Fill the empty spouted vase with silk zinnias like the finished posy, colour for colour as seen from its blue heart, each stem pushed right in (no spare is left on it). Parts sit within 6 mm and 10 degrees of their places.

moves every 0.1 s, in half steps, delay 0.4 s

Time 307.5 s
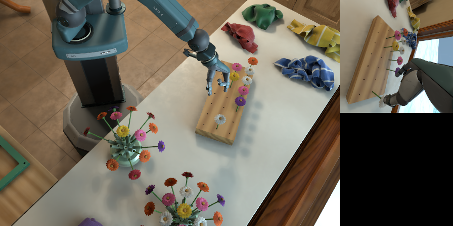C560 R556748420504581442588525541040t515509624i515584625m506544574e459650464

R584506599505490485500
R584508599507492485500
R583510598507492485500
R579514592506492487500
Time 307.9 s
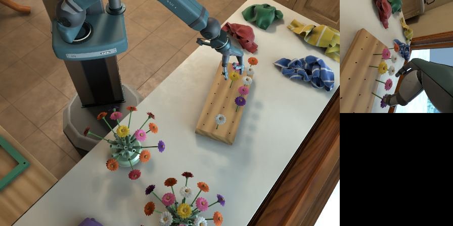C560 R574749441517582445587514548040t515509624i515584625m506544574e467656470

R558522569505494489500
R536526545
R516518523502498496500
hold
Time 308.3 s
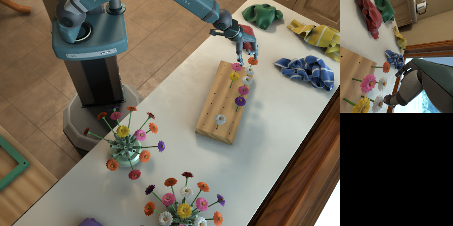C560 R592751460528582450585504553040t515509624i515584625m506544574e476665477

hold
hold
R500516500t500505500i500495500
R500532500
